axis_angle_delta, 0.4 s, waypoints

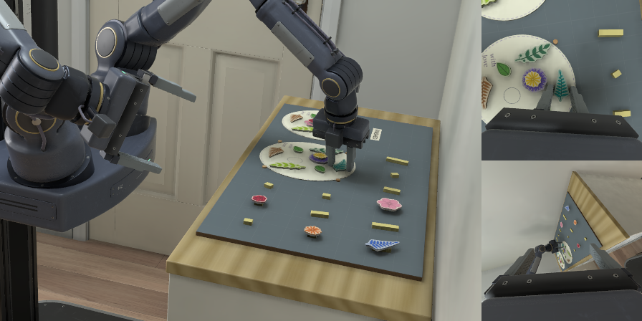R 371 -344 247, 66 63 -42, -30 -29 -91, 110. L 581 185 28, 8 33 -94, 97 -23 0, 33. Base. Camera 724 -1320 653, -22 89 -39, 96 27 8

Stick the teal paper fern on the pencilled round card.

right position: 0.0 0.0 0.0; rotation: -0.26 0.24 0.94 0.2
left position: 0.0 0.0 -0.2; rotation: -0.17 -0.17 0.97 0.5; gripper: 3.8
base: 0.0 0.0 0.0
